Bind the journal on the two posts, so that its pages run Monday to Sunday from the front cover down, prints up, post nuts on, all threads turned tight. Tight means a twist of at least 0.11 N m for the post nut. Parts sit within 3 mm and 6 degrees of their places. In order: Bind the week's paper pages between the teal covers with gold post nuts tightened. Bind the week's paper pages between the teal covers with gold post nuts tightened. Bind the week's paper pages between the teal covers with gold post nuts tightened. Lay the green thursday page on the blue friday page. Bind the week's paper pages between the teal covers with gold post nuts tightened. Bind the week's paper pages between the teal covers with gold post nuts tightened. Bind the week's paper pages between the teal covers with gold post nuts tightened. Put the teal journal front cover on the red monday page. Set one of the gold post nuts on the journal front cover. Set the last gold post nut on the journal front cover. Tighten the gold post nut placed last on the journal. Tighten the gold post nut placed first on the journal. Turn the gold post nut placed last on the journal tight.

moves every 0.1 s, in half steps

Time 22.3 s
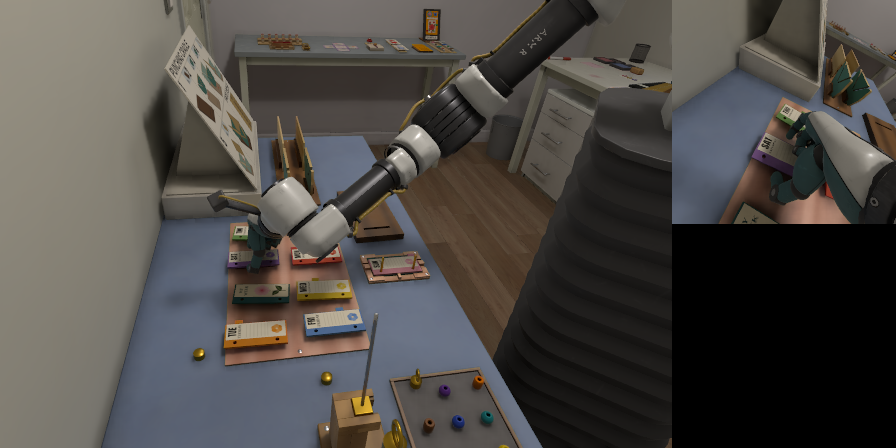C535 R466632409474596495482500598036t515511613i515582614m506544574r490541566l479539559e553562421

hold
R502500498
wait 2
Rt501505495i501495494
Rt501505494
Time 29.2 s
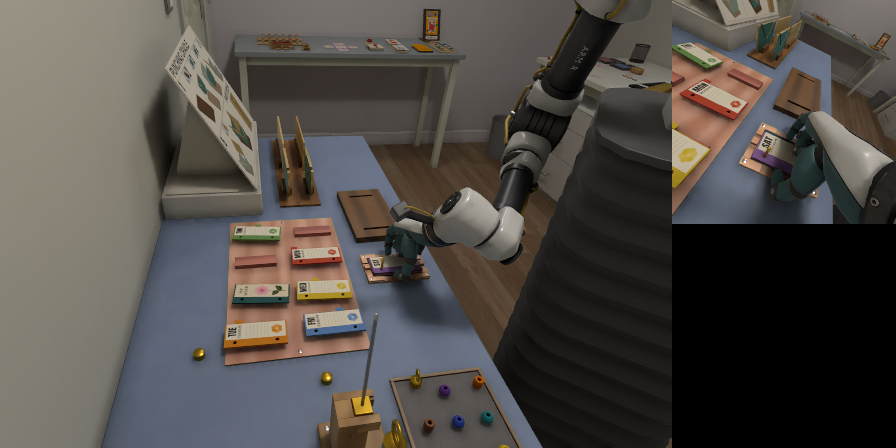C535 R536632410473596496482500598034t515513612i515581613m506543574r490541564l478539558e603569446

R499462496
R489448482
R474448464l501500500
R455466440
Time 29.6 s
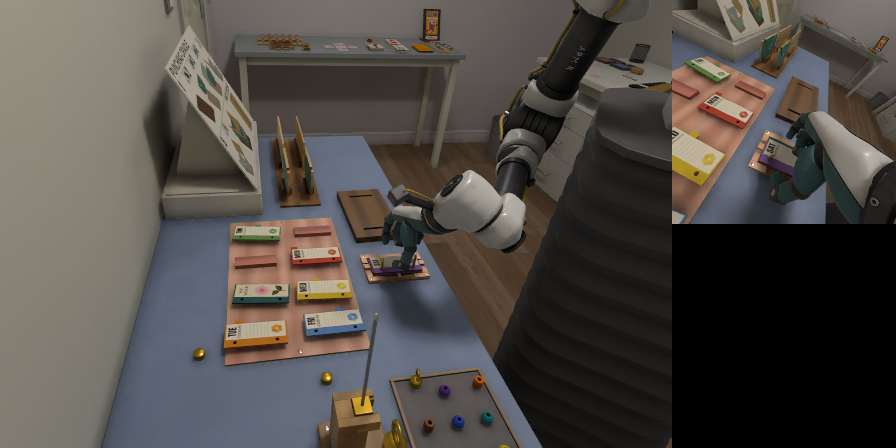C535 R533624407473596495482500598036t515511612i515582614m506543574r490541566l478539559e600570445

R442488421
R434500410
R436502410500498498500
R436500412
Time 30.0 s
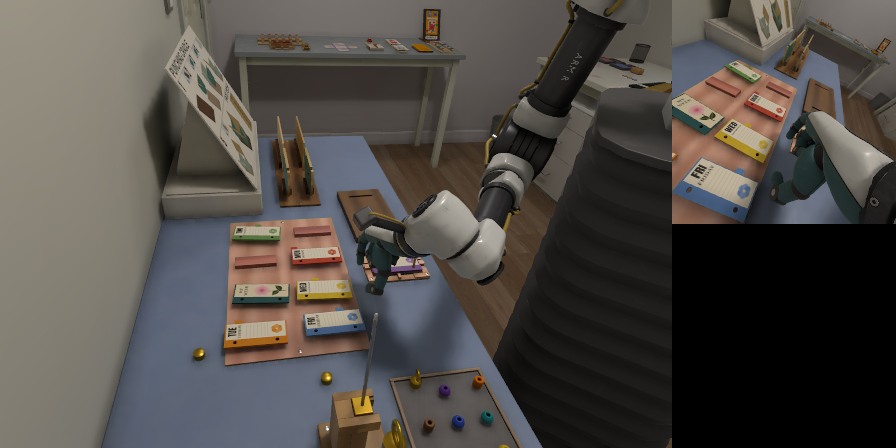C535 R520623389474596496482499598036t515511612i515582614m506543574r490541566l479539559e589575427

R439502417498498500500
R446504424
R457508439500498500500
R470516457
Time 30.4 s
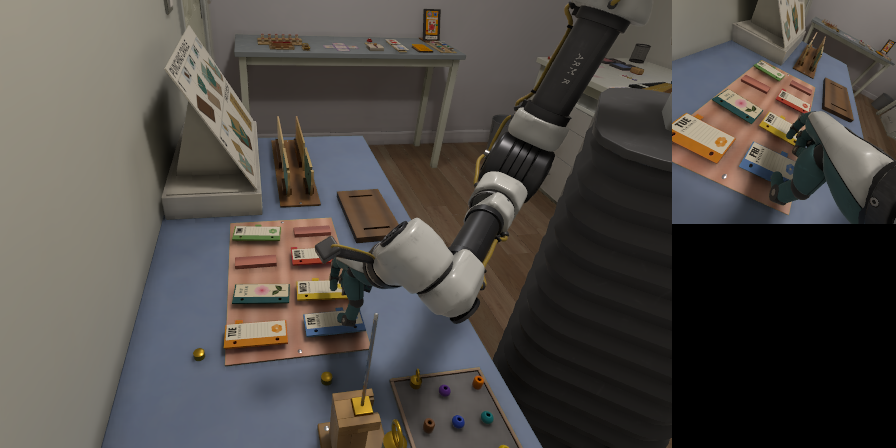C535 R507625372474597495481500598036t515511612i515582614m506543574r490541566l479539559e581575408

R483520474
R494512489
hold
hold
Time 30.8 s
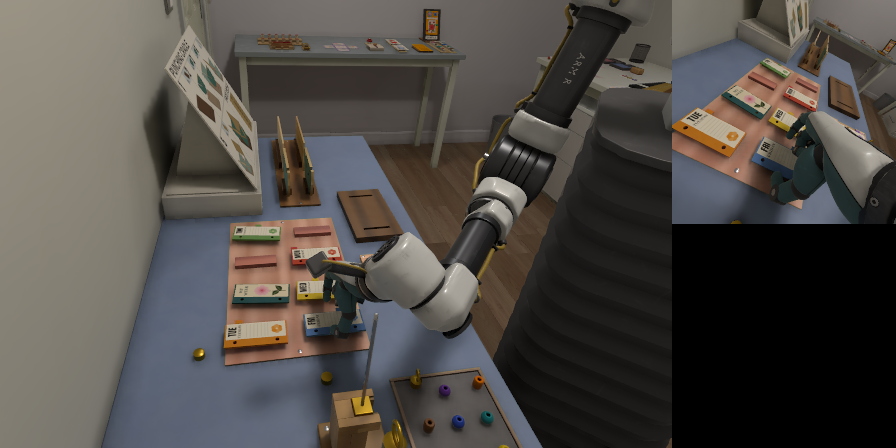C535 R506628370474596495480500598036t515511612i515582614m506543574r490541566l479539559e579574404

hold
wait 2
R502496502
hold
hold
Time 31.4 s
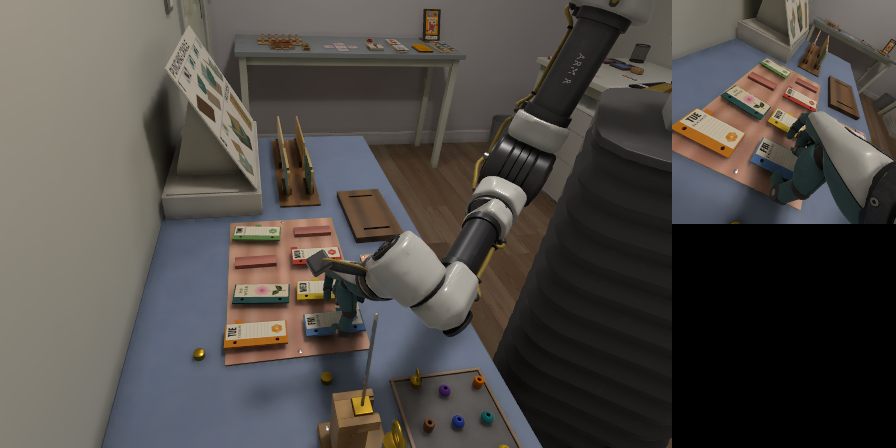C535 R506628370474596495480500598036t515511612i515582614m506543574r490541566l479539559e579575404

hold
R502510498
R502524498
R502526498
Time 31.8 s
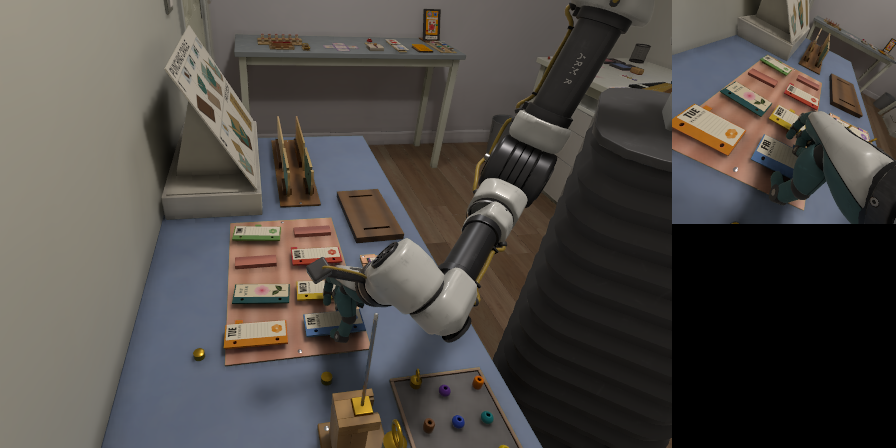C535 R506631370474596495480500598036t515511612i515582614m506543574r490541566l479539559e579575404

R502518498
R502508498
hold
hold
Rt501505495i501495494
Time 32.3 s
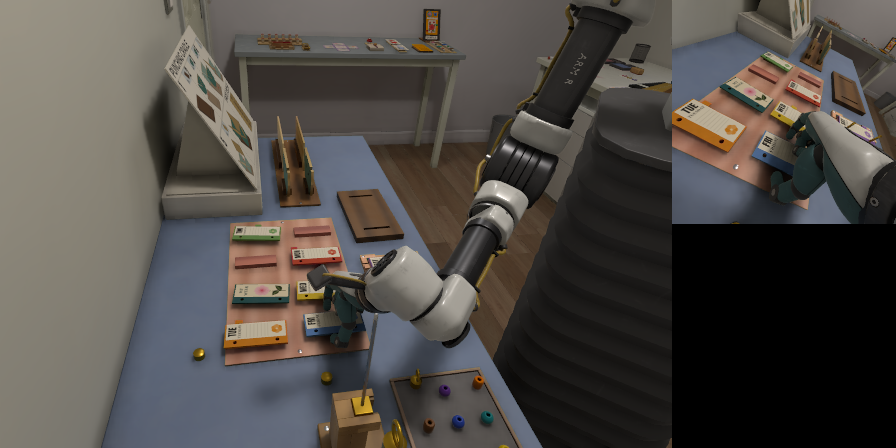C535 R506633370474596495480500598036t515512612i515582613m506543574r490541566l479539559e580575403

hold
Rt501504496i501496496
Rt501504498i501496499
Rt500502499i500498499
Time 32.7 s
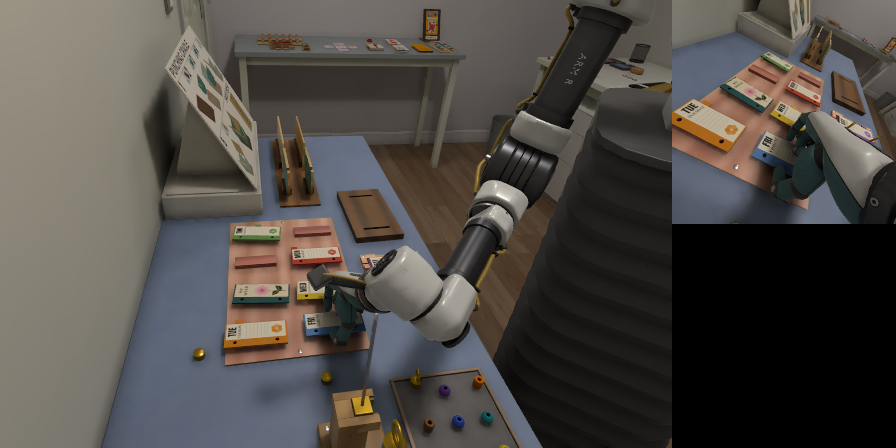C535 R506633370474596495480500598026t516518607i517575608m506543574r490541566l479539559e580575403

Rt500502499i500498499
Ri500498500
Rm500500498r500500499l500500499
Rm500500501r500499500l500500501
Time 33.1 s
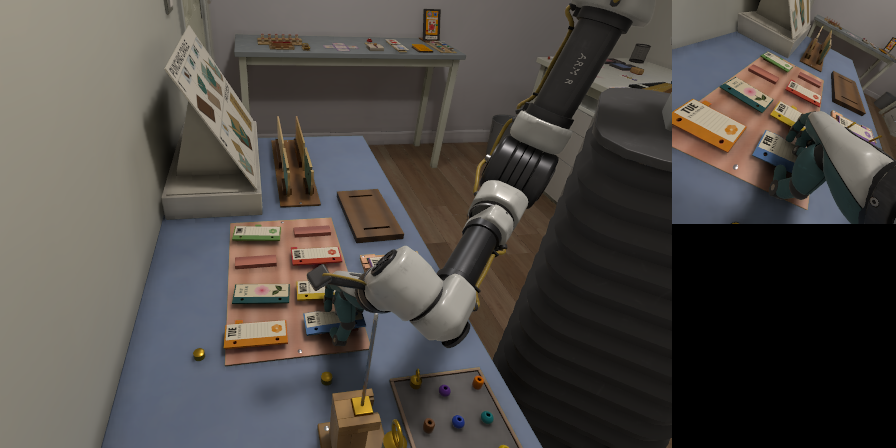C535 R506633370474596495480500598024t516519606i517573608m506543573r490541565l479539559e580575403

Rt500501500m500500499r500500499l500500499
Rm500500499r500500499
Rm500500498l500500498
hold
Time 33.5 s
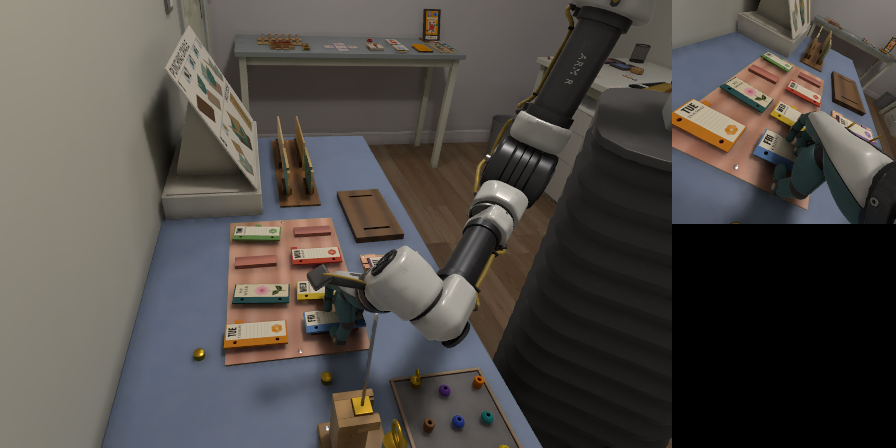C535 R506633370474596495480500598023t516520606i517573608m506543572r490540564l479539558e580575403

hold
R506482503
R508466510l500500501
R518454522m500500501
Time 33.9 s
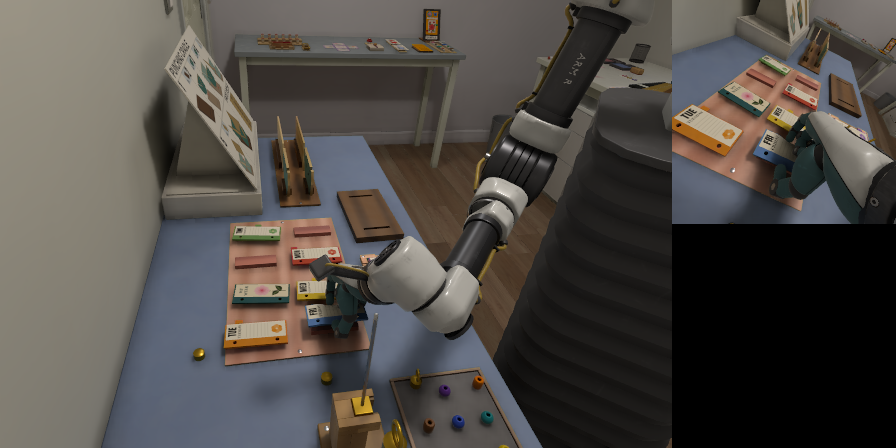C535 R507629372474596495481500598023t516520606i517573608m506543572r490540564l478539558e580575405

R528450534
R544458554
R555474572
R561488581
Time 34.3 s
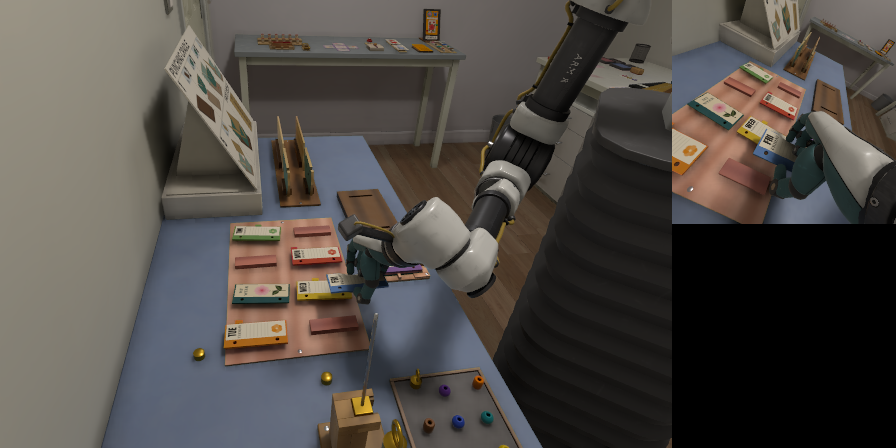C535 R516622384474596495480500598023t516520606i517573608m506543573r490540564l478539558e586576419

R563496582500502500500
R564498580i500501500
R562500577
R554500570
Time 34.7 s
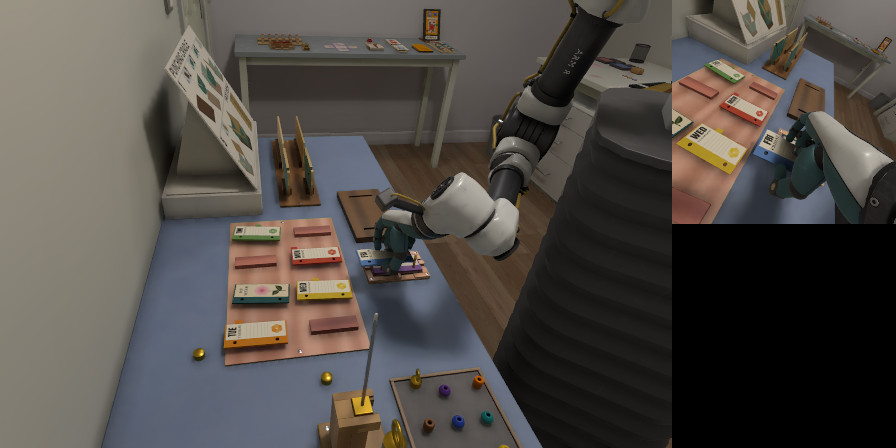C535 R530622402474596494481500598023t516520606i517574608m506543573r490540564l478539558e595572439

R544502558
R533504541
R523504527r500500501
R514502513
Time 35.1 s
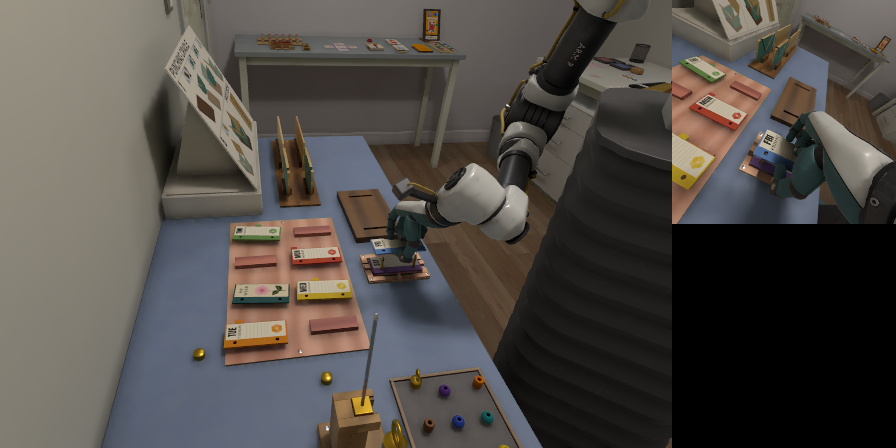C535 R536623410474596495481500598023t516520606i517574608m506543573r490540565l478539558e601568450

hold
hold
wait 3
R499498496
hold
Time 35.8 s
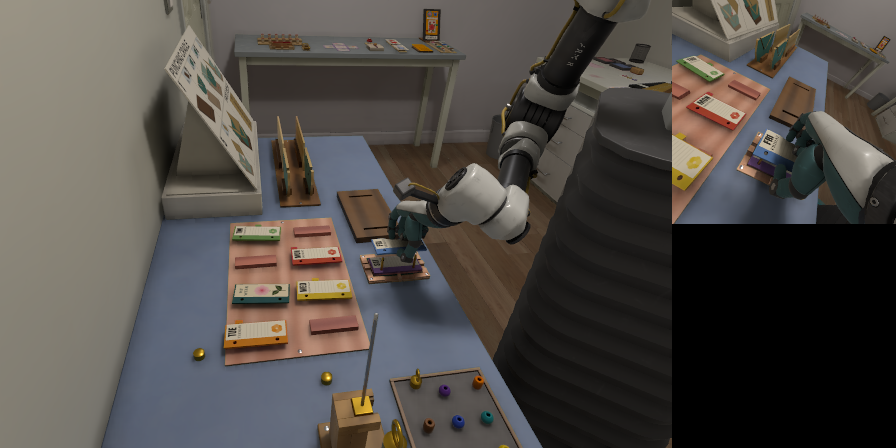C535 R536623410474596495481500598023t516520606i517574608m506543573r490540565l478539558e602567450

hold
hold
R501506496500500502500
R501512496
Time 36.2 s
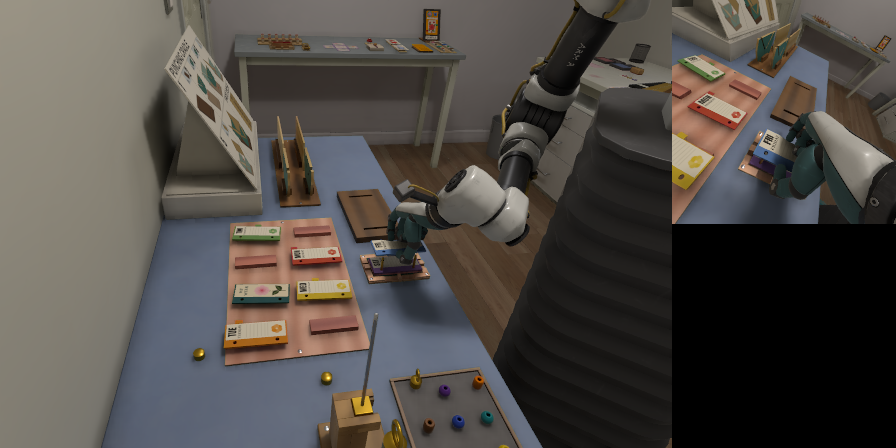C535 R536625410473596494481501598023t516520606i517574608m506543573r490540565l478539558e602568450

R501514496502500502500
R500512498
R500512498
R500512498
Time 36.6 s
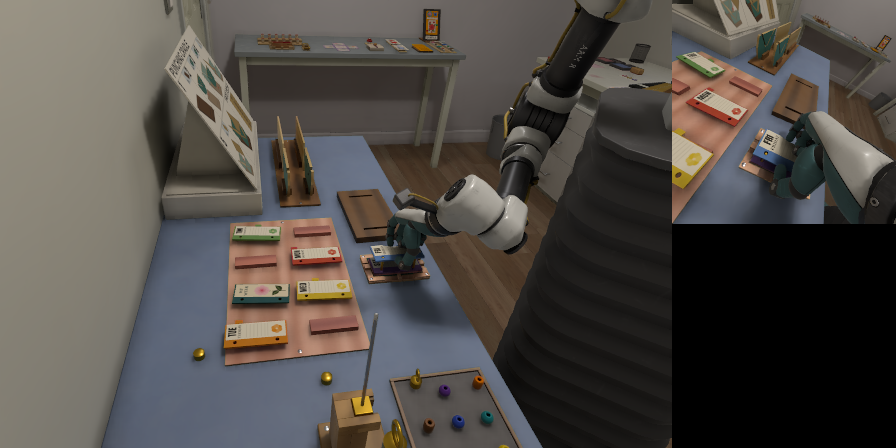C535 R536628410473596495481500598023t516520606i517574608m506543573r490540565l478539558e603568448

R500514498
R500518498
R501516496
R503514496
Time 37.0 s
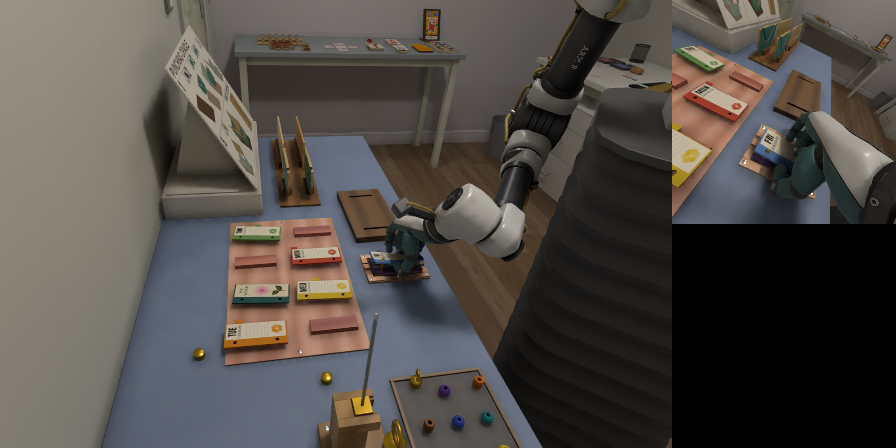C535 R536632410473596495481500598023t516520606i517574608m506543573r490540565l478539558e604569447

hold
R500500498
hold
hold
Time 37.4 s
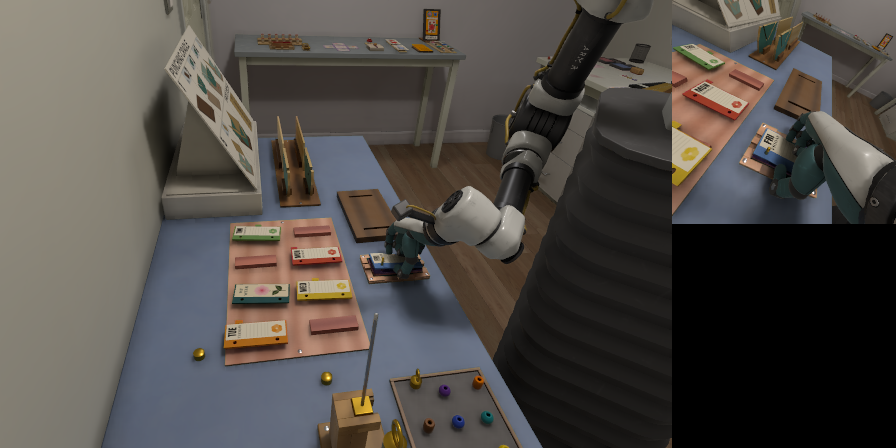C535 R536632410472596495481500598023t516520606i517574608m506543573r490540565l478539558e604569446

hold
Rt500498502i500502502m500500501
Rt499494504i499505504l501500501
R500494498t499492505i499507505m500500501r500500501
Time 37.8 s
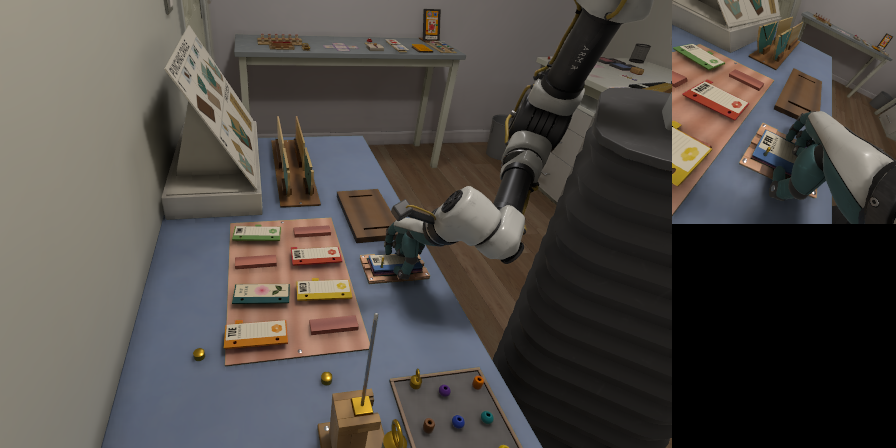C535 R536632410473596495481500598027t516518608i516577610m506543573r490540565l479539559e604569446

R500478498t499493504i499506503l500500501
R496462499
R477452504
R453452511
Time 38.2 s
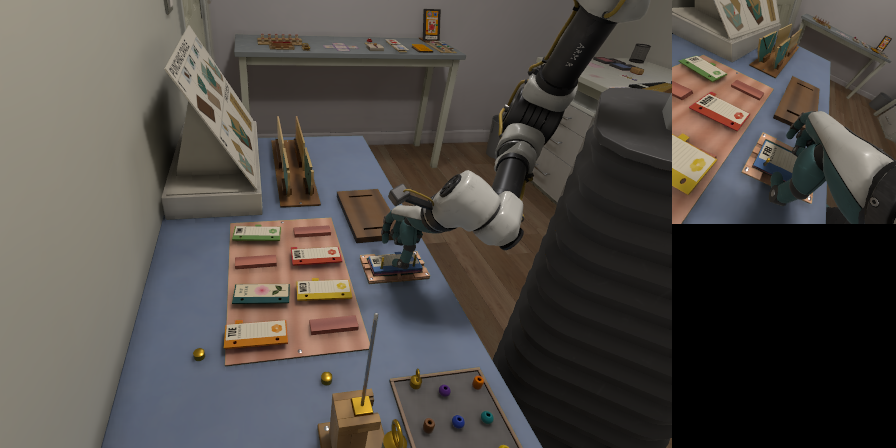C535 R532625411472596495481500598037t515511612i515582613m506543574r490540566l478539560e600568449

R423470519500502500500
R404490524
R395498526500504500500
R393498526500506500500
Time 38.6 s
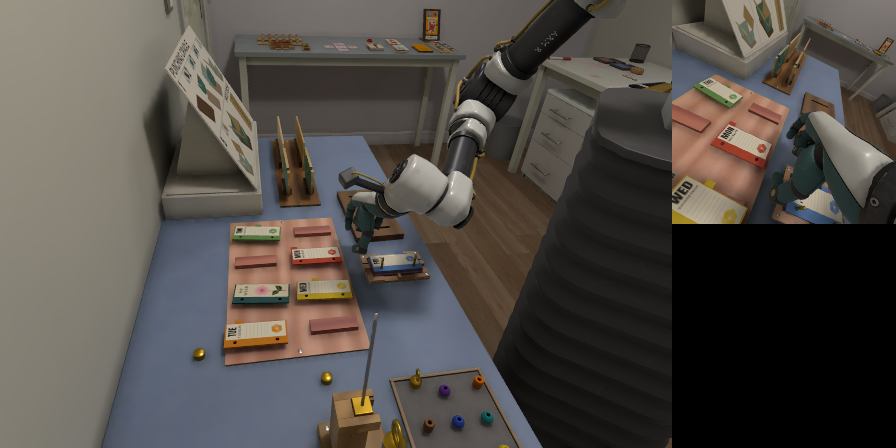C535 R512623417472596495483500599037t515511612i515582613m506543574r490540566l478539560e578560456

R393498526500508500500
R395498526500508498500
R393498528500508498500
R395498526500508500500
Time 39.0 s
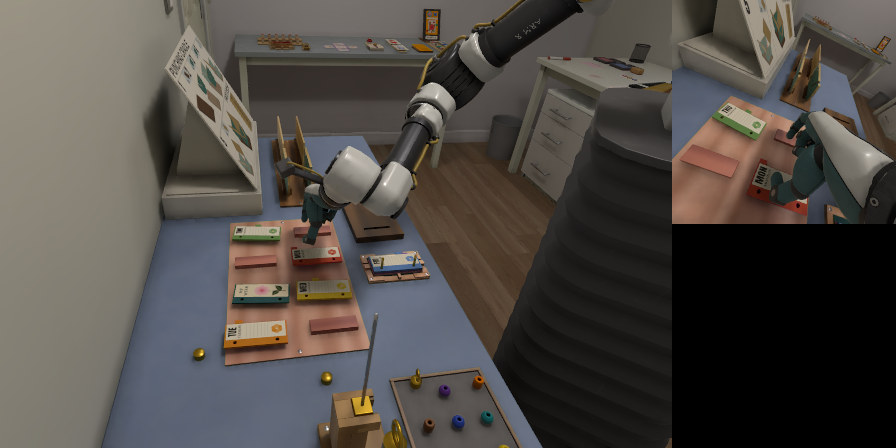C535 R489623423473596497489500599037t515511612i515582613m506543574r490540566l478539560e560552454

R395498526500506500500
R399500525502504500500
R410502523502504500500
R427508518
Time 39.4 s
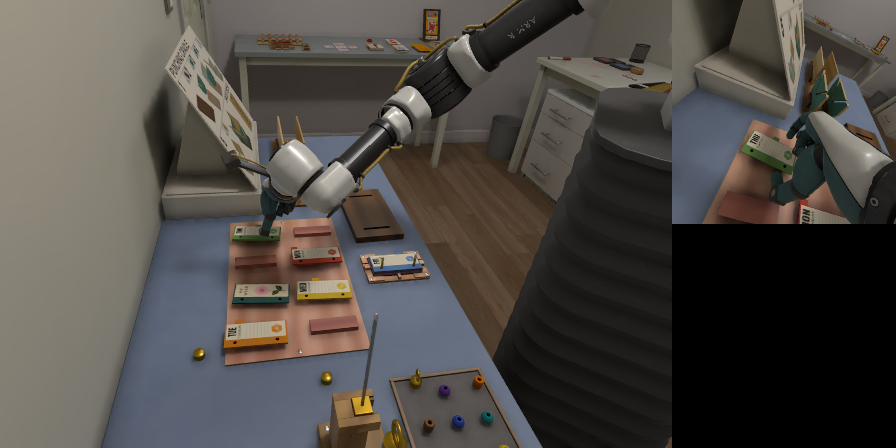C535 R468624428474596498493500600037t515511612i515582613m506543574r490540566l478539560e551552443

R451516513
R472520507
R489514502
hold
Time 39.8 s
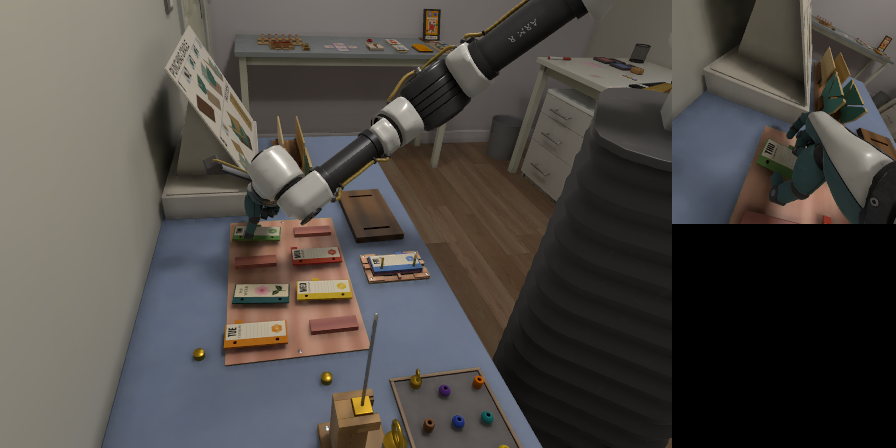C535 R462628430474596498493500600037t515511612i515582613m506543574r490540566l478539560e548555433

hold
hold
hold
R504496499
hold
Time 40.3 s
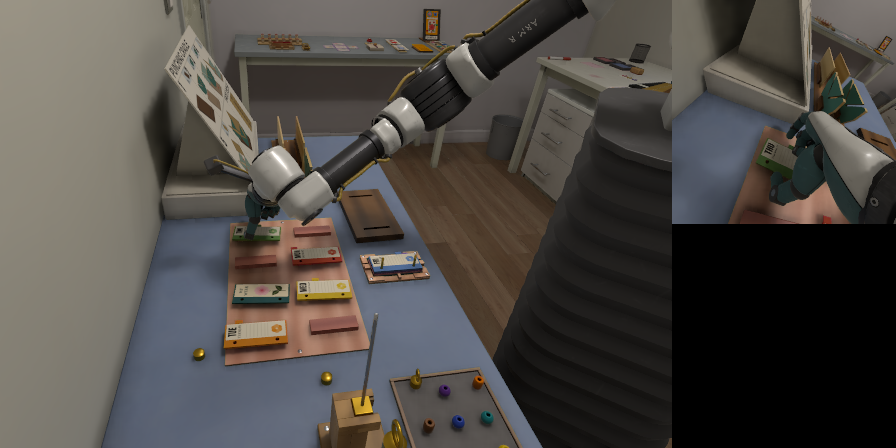C535 R462628430473596498493500600037t515511612i515582613m506543574r490540566l478539560e548555434

R504496499
hold
hold
hold
R502508500
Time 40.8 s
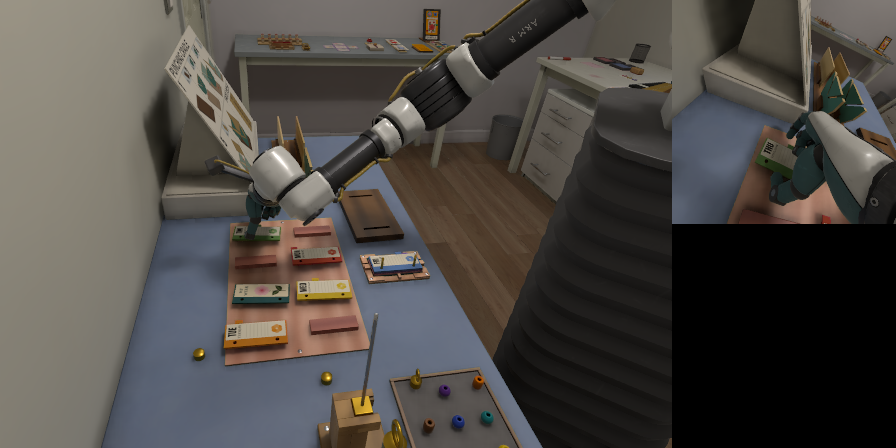C535 R462628430473596498493500600037t515511612i515582613m506543574r490540566l478539560e549555434

R502520500
R504524499
R502516498
R502508500
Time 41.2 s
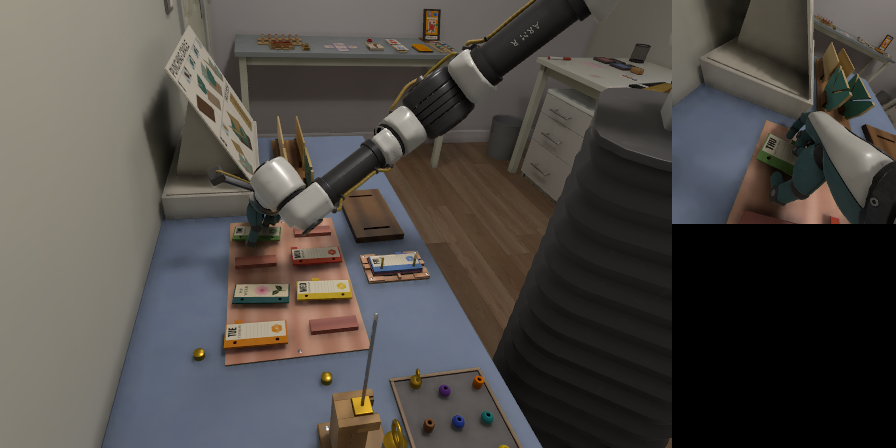C535 R462633430474596498493500600037t515511612i515582613m506543574r490540566l478539560e549557430

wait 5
R502494498
hold
hold
hold
Rt501506494i501495494
hold
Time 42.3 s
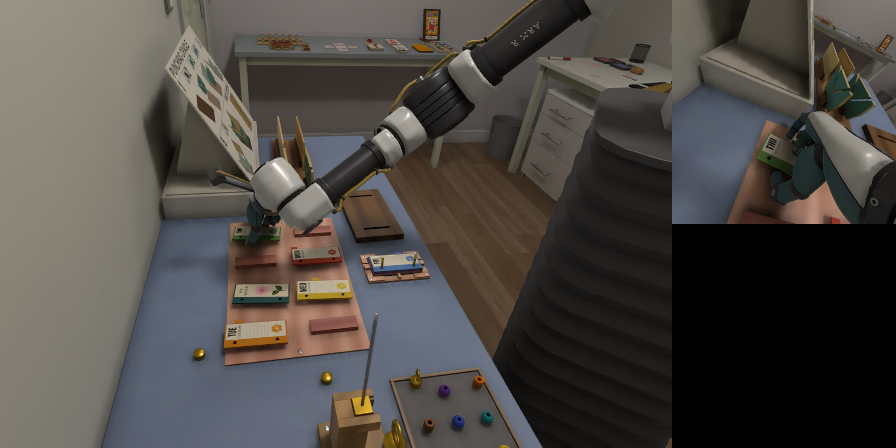C535 R462633430473596498493500600034t515513611i516581611m506543574r490540566l478539560e549557429

Ri501495497
Rt500503499i500499500
Ri500498500m500500499r500500499l500500499
Ri500498500m500500501r499500500l501500500
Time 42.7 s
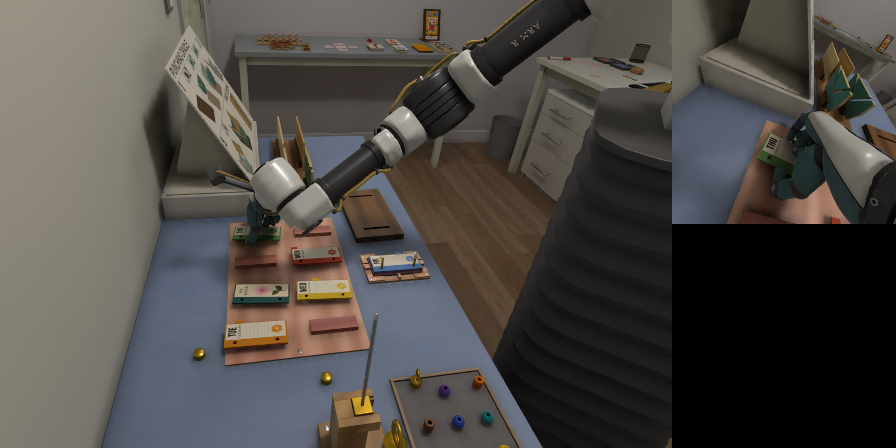C535 R462633430473596498493500600026t516519607i516576608m506543573r490540566l478539559e549557429

Ri500498499m500501500
Rt500501499i500498499m500500499r500500499l500500499
Rm500500497r500500498l500500498
Rr500500497
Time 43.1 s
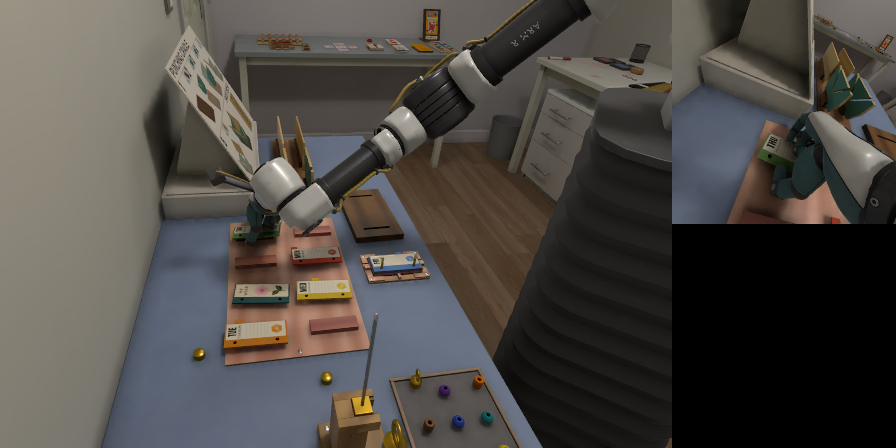C535 R462633430473596498493500600024t516519606i516574607m506543572r490540564l479539558e549557429

Rm500500498l500500498
hold
hold
R511482498
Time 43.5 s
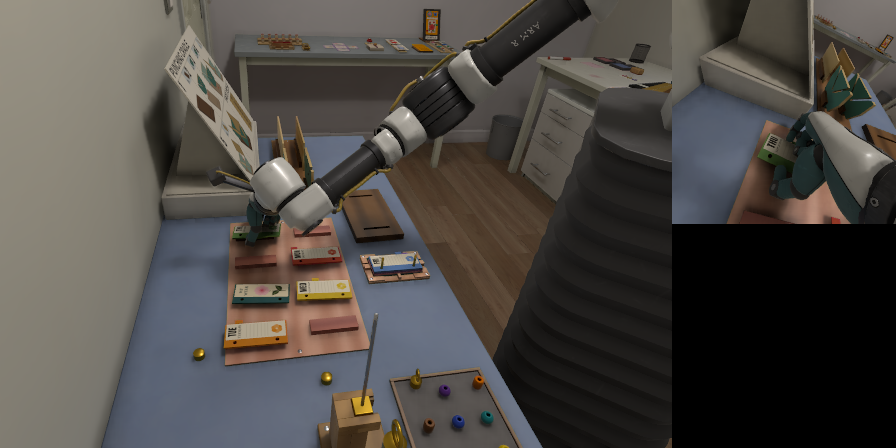C535 R462633430473596498493500600024t516519606i516574607m506543571r490540563l478539557e549557429

R522466494
R536454491
R549452487
R573458480500498500500
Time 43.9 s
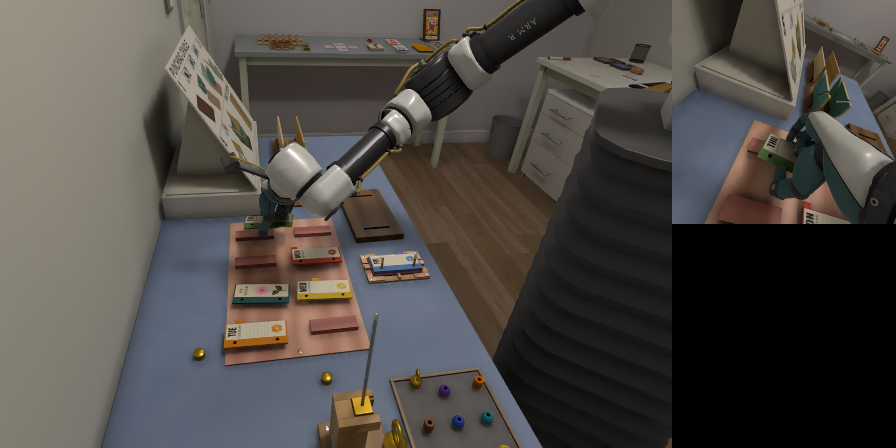C535 R471624428473596498493500600024t516519606i516574607m506543570r490540563l478539557e551553442

R591470473498496500500
R602484471498494500500
R602494471500492498500
R604498470500492498500
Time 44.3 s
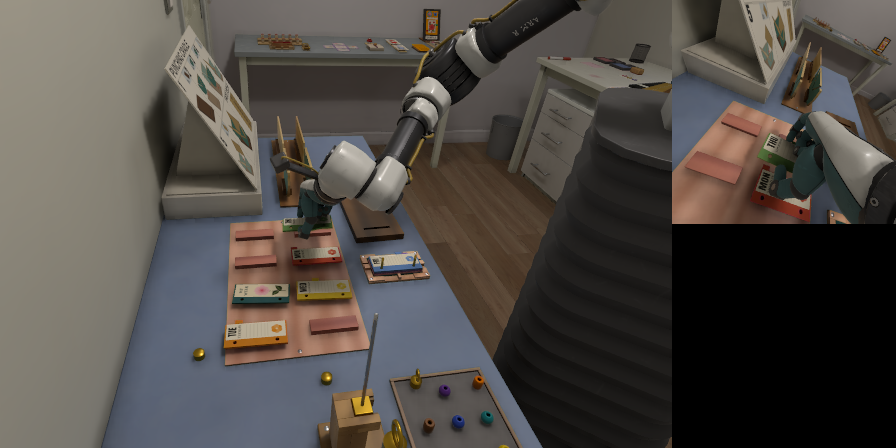C535 R492621422473596497488500599024t516519606i516574607m506543570r490540563l478539557e557550454

R604498470500492498500
R604498470500492500500
R602500469500492500500
R600500471500494500500
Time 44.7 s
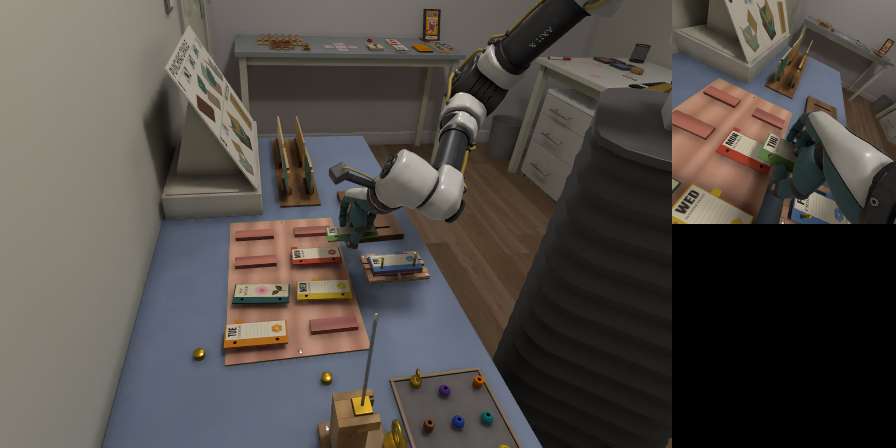C535 R514621416473596495482500598024t516519606i517574607m506543570r490540563l478539557e573557457

R595500472500496500500
R585500474
R572502477
R553504482
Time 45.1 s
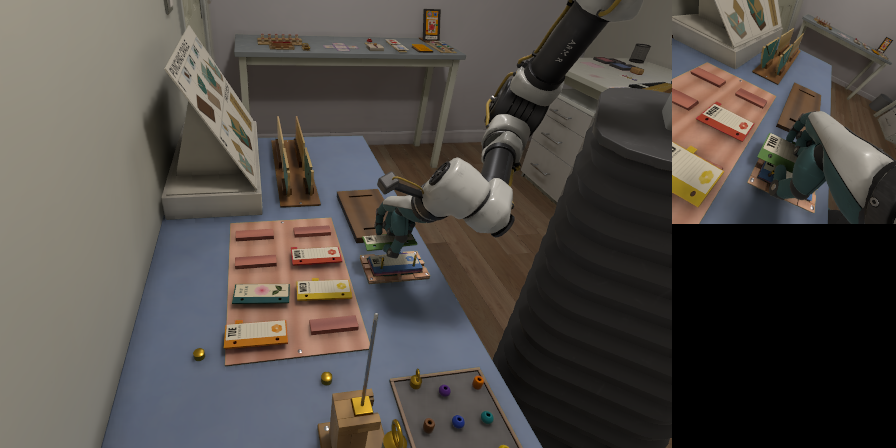C535 R531622411473596494481500598024t516519606i516574607m506543570r490540563l478539557e594565453

R537506487
R518504491
hold
R500498498
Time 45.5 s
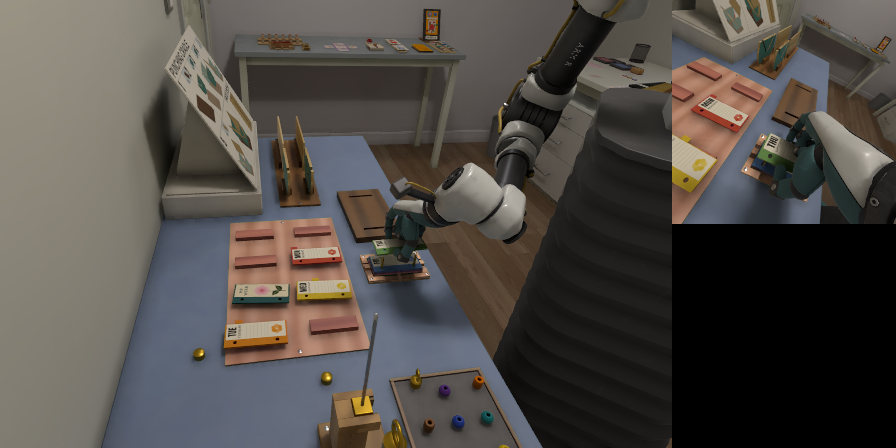C535 R534623410473596494481500598024t516519606i517574607m506543570r490540563l478539557e600567450

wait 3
R501498496
hold
hold
R501498496
